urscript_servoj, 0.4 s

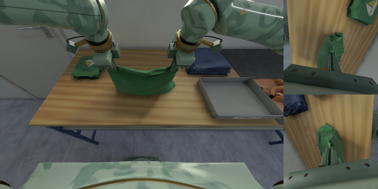R joints 107 37 -83 116 -135 115 130, 485 -132 204, 29 1 -96, -96 0 -29, 4. L joints 125 34 -105 115 119 -93 18, 485 119 204, 30 -1 -95, 95 0 30, 4. Torso joints 287. Base. Head 0 55. Camera 159 0 471, 57 0 -82, 0 -100 0
servoj([1.8607, 0.6530, -1.4554, 2.0203, -2.3507, 2.0011, 2.2675]) # right
rq_move(246) # right
servoj([2.1752, 0.5940, -1.8241, 2.0066, 2.0843, -1.6191, 0.3081]) # left
rq_move(246) # left
set_torso([0.287])
set_base([0.000, 0.000, 0.0000])
set_head([-0.0005, 0.9608])

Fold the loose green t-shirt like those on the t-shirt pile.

servoj([1.7742, 0.6803, -1.4665, 2.1279, -2.3600, 1.9954, 2.3504]) # right
rq_move(251) # right
servoj([2.1238, 0.6069, -1.8607, 2.1093, 2.0491, -1.5816, 0.3810]) # left
rq_move(249) # left
